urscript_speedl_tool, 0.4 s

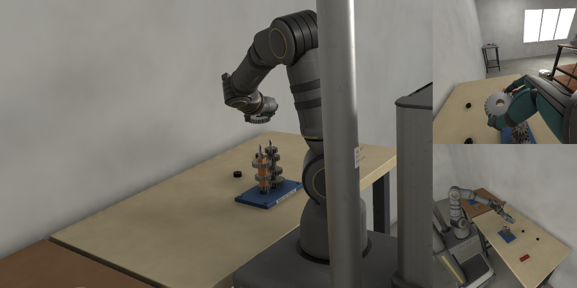R 72 416 1477, -23 66 71, 95 0 30, 37, tips 13 6 104, 13 72 105, 5 38 53. Base. Camera 624, -3 31 95, 99 11 0

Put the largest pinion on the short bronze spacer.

speedl(in_tool([-0.124, -0.030, -0.027, -0.39, -0.02, 0.35]), a=5)
rq_move(187)
set_thumb([0.000, 0.000, 0.000])
set_index([0.000, 0.000, 0.000])
set_middle([0.000, 0.000, 0.000])
set_base([0.000, 0.000, 0.000])
